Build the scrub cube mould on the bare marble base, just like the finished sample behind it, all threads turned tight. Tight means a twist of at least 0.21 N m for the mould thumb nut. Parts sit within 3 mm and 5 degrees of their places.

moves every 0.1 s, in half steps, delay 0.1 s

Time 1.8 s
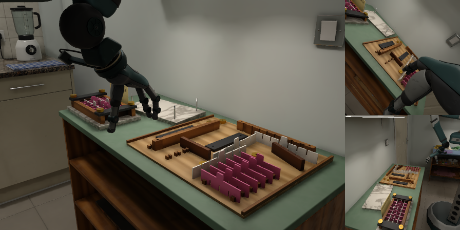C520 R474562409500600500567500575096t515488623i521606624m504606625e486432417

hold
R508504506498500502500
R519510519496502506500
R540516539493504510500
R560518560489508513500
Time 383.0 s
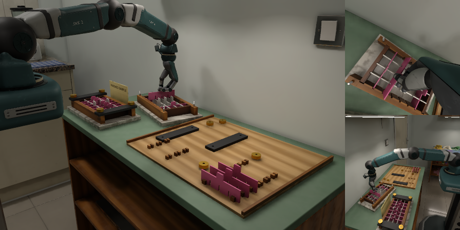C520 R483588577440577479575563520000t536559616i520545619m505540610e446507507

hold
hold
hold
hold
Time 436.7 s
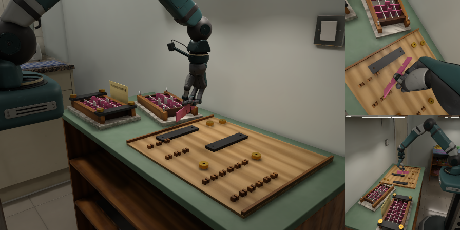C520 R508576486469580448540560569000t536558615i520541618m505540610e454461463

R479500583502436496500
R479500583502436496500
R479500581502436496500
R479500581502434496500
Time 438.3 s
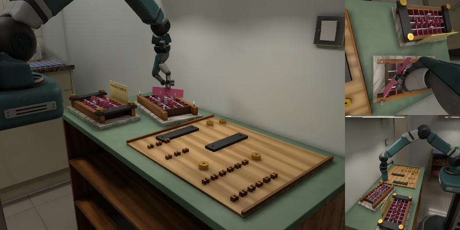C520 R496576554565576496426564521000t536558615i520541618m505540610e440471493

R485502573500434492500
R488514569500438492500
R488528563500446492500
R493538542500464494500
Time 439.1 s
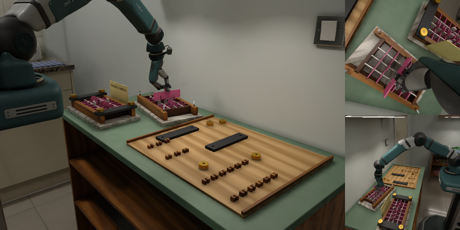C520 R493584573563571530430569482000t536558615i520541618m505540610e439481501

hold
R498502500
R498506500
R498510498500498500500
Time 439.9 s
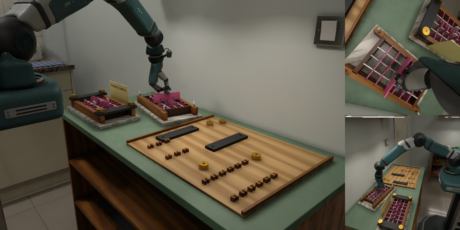C520 R492587573563571531430570482000t536558615i520541618m505540610e439482502

R500512500
R500510500
R500510500
R500510500
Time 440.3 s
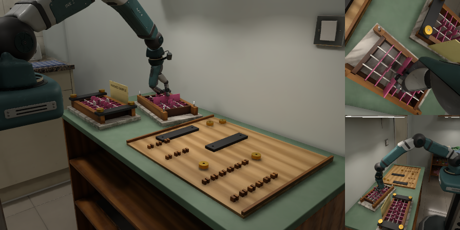C520 R492590573563571531431570481000t536558615i520541618m505540610e439483502

R500510500
R500510500
R500510500
R500510500
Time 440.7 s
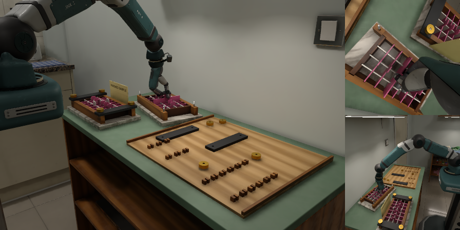C520 R492592573563571531431570481000t536558615i520541618m505540610e440485503

hold
hold
hold
Rt506489505i500499500
Rt507481507i500499500
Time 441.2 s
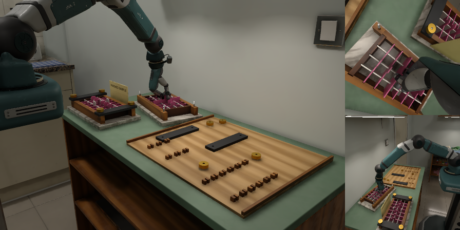C520 R492593573563571531431570481000t536558615i520541618m505540610e440485503

Rt507479507i500501500
Rt507484503i500501500
Rt504501498
Rt502509496
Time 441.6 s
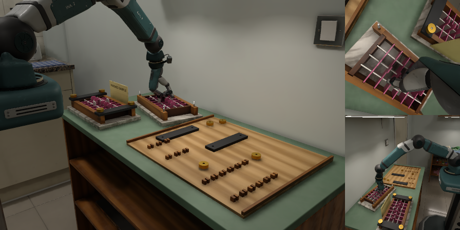C520 R492593573563571531431570481000t546537622i520541618m505540610e440485503

Rt501511496
Rt501507497
hold
hold
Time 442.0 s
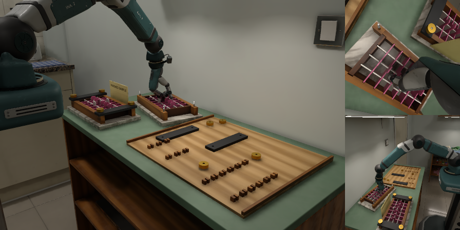C520 R492593573563571531431570481000t547548618i520541618m505540610e440485503

R500488502
R500474504
R498456502
R498446500t499500500
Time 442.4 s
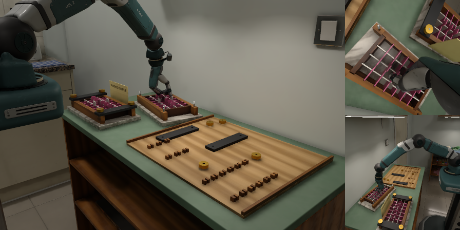C520 R492588573563571531431570481000t548548617i520541618m505540610e439483502

R500448500
R502462500
R502482500
R500494500
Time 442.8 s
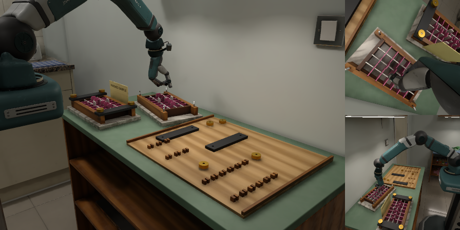C520 R492580573563571532431570481000t547549617i520541618m505540610e438479500

hold
hold
R500478498
R500454498
R500424498
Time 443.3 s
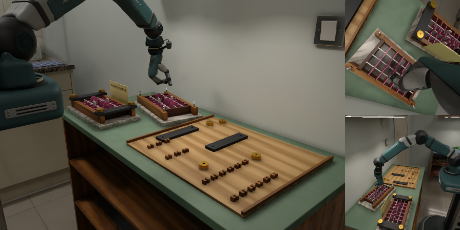C520 R492575573563571531431570481000t547549618i520541618m505540610e437476499

R494408494
R476412470
R456430441498498500500
R435458414498496500500
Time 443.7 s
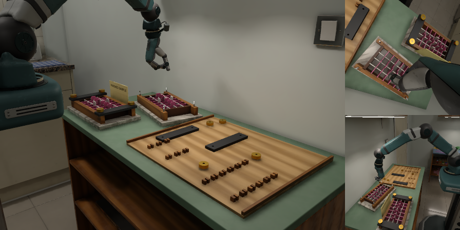C520 R487558567563571532431570481000t547548618i520541618m505540610e431463490

R424484399498496500500
R418498393498496500500
R416500393498496500500
R414502393498496502500
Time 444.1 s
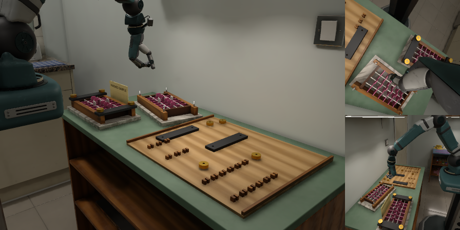C520 R471556546562571534432570479000t547548618i520541618m505540610e421448474

R416502393498496502500
R422502399
R429500409498498502500
R444502430498498502500
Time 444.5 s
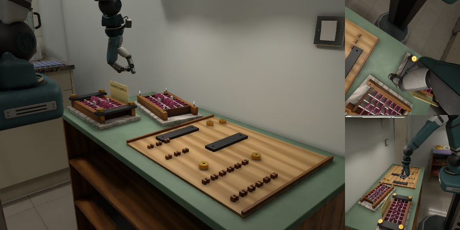C520 R455556525561571536432570477000t547548618i520541618m505540610e410439458

R463502454
R481502479498498500500
hold
R500500500500500500500
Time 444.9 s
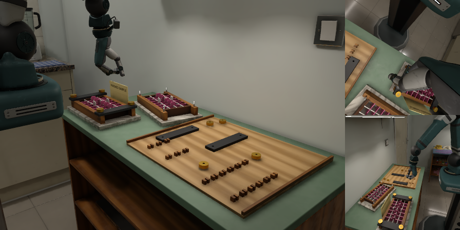C520 R450556519560571536432569476000t547548618i520541618m505540610e407438453

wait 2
B500500501
B500500511
B500500529
R498500502 B500500544
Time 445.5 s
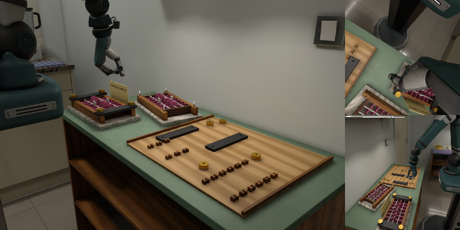C520 R448556520559571537433569475000t547548618i520541618m505540610e406438453

B500500547
B500500538
B500500520
R502500498 B494500505
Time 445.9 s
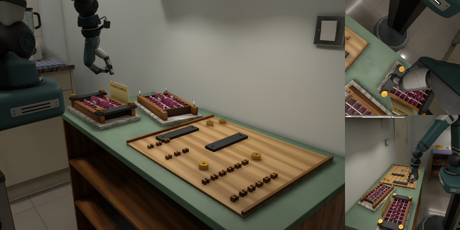C520 R436556527555571544436569467000t547548618i520541618m505540610e403438456

B483500499
B469500499
B457500499
B447500499
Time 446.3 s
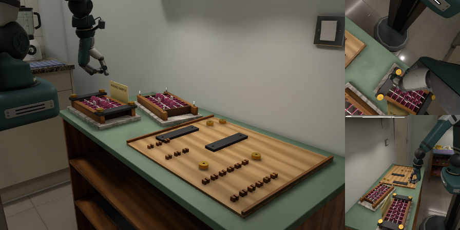C520 R431556521554571544436569467000t547548618i520541618m505540610e396438447

B440500500
B435500500
B434500500
B436500500
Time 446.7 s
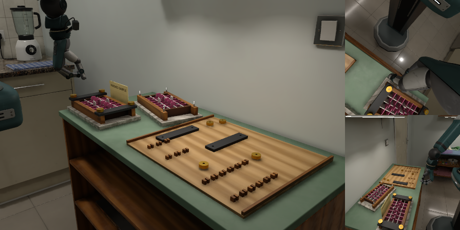C520 R413556502555571544436569467000t547548618i520541618m505540610e377438428

B442500500
B450500500
B460500501
B472500501
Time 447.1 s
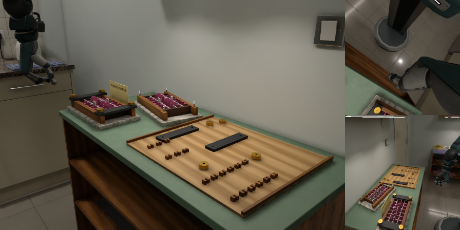C520 R397556485555571544436570467000t547548618i520541618m505540610e363438413

B486500500
B496500497
B501500490
B501500480
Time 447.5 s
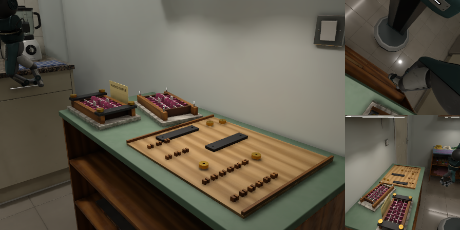C520 R394556481555571544436569467000t547548618i520541618m505540610e360438410

B500500471
R502500498 B500500462
B500500454
B500500445
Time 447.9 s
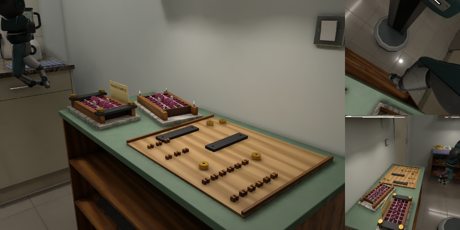C520 R402556476559571539433570473000t547548618i520541618m505540610e363438408

B500500438
B500500432
B500500427
B500500423
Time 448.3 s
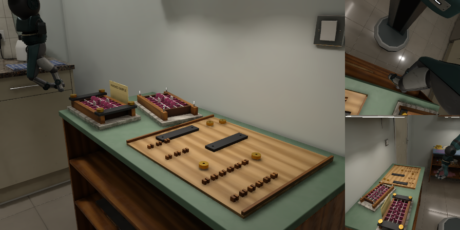C520 R419556464565571527430569486000t547548618i520541618m505540610e368438404

B500500419
B500500415
R500500498 B500500414
B500500415
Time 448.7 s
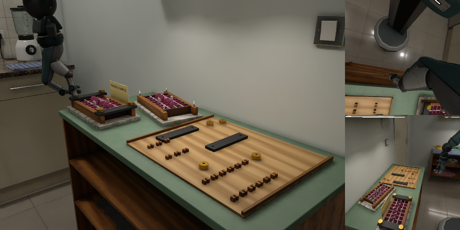C520 R436556444569571511428569503000t547548618i520541618m505540610e372438398

B500500416
B500500418
B500500420
B500500424
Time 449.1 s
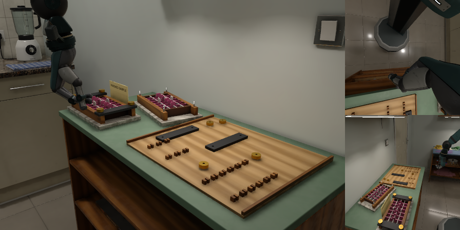C520 R448556420570571494431569520000t547548618i520541618m505540610e375438391

B500500429
B500500435
B500500442
B500500450
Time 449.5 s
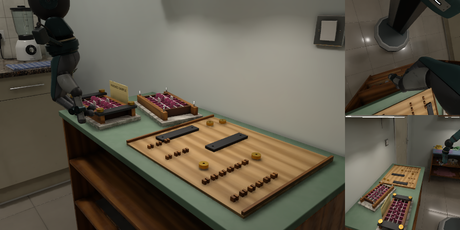C520 R453556398567571480436569533000t547548618i520541618m505540610e376438385

B500500458
B500500467
R500500502 B500500475
B500500485
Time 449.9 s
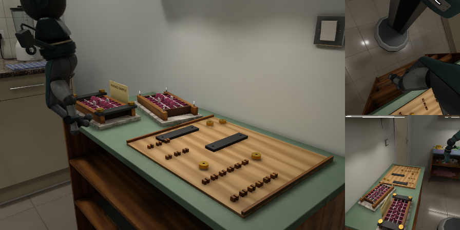C520 R454556386565571473440569540000t547548618i520541618m505540610e376438381

B501500494
B506500499
B514500500
B524500501
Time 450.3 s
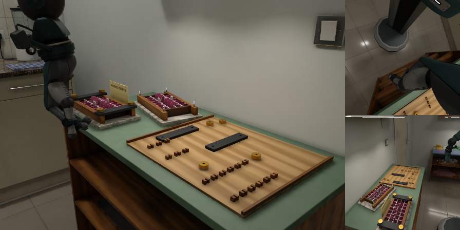C520 R455556384564571471441570542000t547548618i520541618m505540610e379438380

B534500501
R502500500 B543500500
B551500500
B557500500
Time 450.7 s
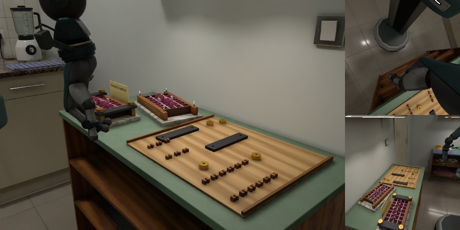C520 R470556379564571472441570542000t547548618i520541618m505540610e395438375

B563500500
B568500500
B571500500
B571500500
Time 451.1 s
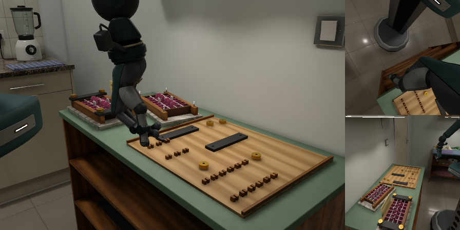C520 R496556372564571472441569542000t547548618i520541618m505540610e421438367

B572500500
B571500500
B569500500
B565500500
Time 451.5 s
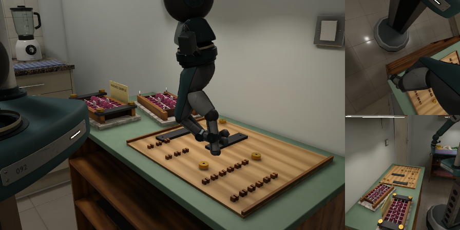C520 R524556363564571472441569542000t547548618i520541618m505540610e449438359

B558500500
B552500500
B544500500
B536500500
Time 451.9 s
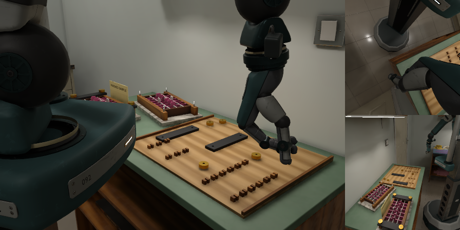C520 R547556356564571472441569542000t547548618i520541618m505540610e471438353

B526500499
B517500500
hold
B501500505
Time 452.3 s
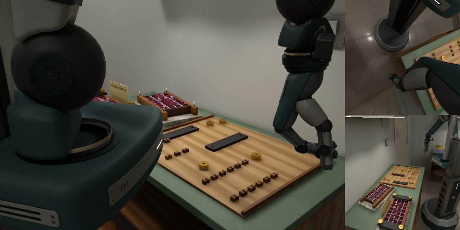C520 R557556353564571472441569542000t547548618i520541618m505540610e478438350

B499500514
B500500527
R502500500 B500500538
B500500547
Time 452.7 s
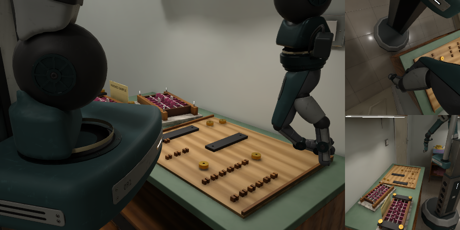C520 R556556359565571475439569538000t547548618i520541618m505540610e478438352

R498500502 B500500555
B500500564
B500500570
B500500576
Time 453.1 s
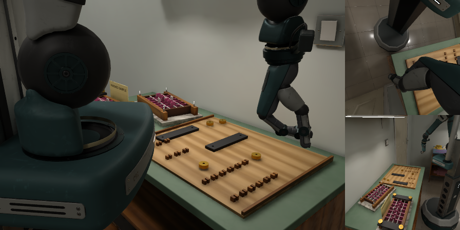C520 R554556378569571486434569528000t547548618i520541618m505540610e478438358

R500498502 B500500579
B500500583
B500500584
B500500583
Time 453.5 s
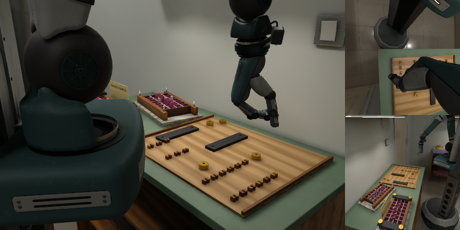C520 R545556402570571503429569512000t547548618i520541618m505540610e475438365

B500500580
B500500577
B500500572
B500500566
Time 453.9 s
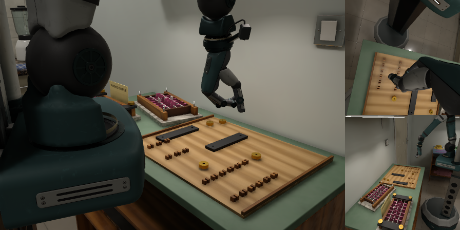C520 R531556423568571518428569495000t547548618i520541618m505540610e472438372

B500500558
B500500550
R502500498 B500500540
B500500530
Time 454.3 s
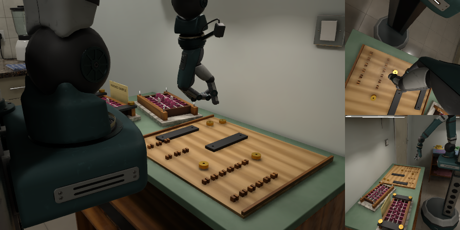C520 R518556436564571529430569484000t547548618i520541618m505540610e468438375

B500500518
B500500508
hold
hold
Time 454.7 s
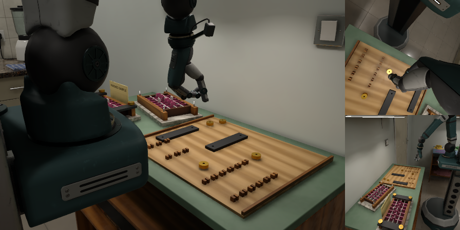C520 R514556439562571532431569480000t547548618i520541618m505540610e468438376

hold
Rt474481507i496526508m501499474
Rt471466507i496538507m501504465
Rt478462506i496545505
Rt488457500i498538501
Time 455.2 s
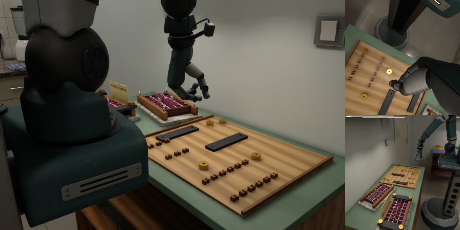C520 R514556439562571532431569480014t523526625i516570625m507541580e468438376

Rt494469498i499526499m500501497
Ri500513498
Rt498492498i500506498
hold
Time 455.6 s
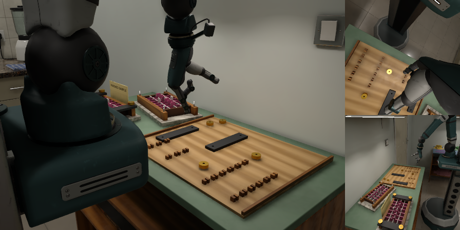C520 R514556439562571532431569480067t515490624i515600625m507543574e468438376

hold
hold
R497506512504508500500t500506502i500492501
R492512528508520500500t500512502i500487501
